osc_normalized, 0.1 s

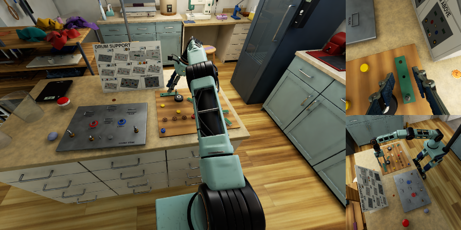R 719 34 70, 0 47 -88, 100 0 0, 44. Base. Camera -2 123 611, 66 -10 -74, -15 -99 0

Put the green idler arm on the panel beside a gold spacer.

[-0.008, 0.002, -0.050, 0.000, 0.000, 0.000, 0.36, 0.000, 0.000, 0.000]
